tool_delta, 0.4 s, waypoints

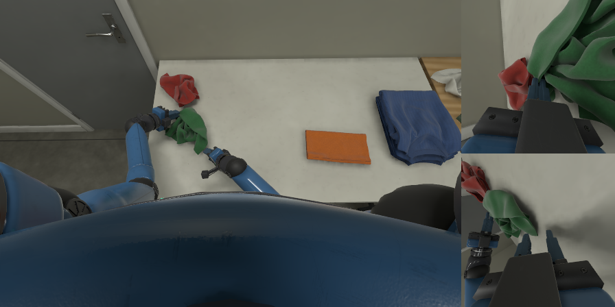R -92 833 317, -50 71 50, 51 71 -49, 33. L -257 826 521, 50 58 64, -24 80 -54, 2. Base. Head 0 69. Camera 1700, 0 93 36, 100 0 0

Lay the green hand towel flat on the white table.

L501493495500500500498 B500500500
